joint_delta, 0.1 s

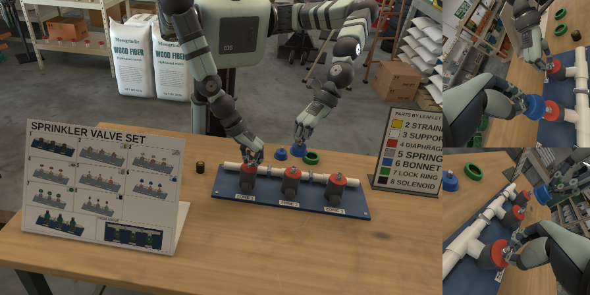R joints 123 11 15 108 -11 6 -56, 492 -85 111, -1 -1 -100, 62 78 -1, 11, tips 13 26 104, 20 50 105, 5 49 105, -8 34 50. L joints 109 26 63 87 33 -20 -86, 550 36 206, 0 -1 -100, -36 93 -1, 3, tips 13 -31 104, 20 -46 106, 5 -46 105, -8 -36 47. Torso joints 800. Base. Camera 1171 -449 707, -76 30 -58, 33 94 4

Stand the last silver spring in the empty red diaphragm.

R494500499497498503498498t500501500i500500500r500500501 L500500500499500499500497t503486495i497511496m500505498r500500500 B500500500
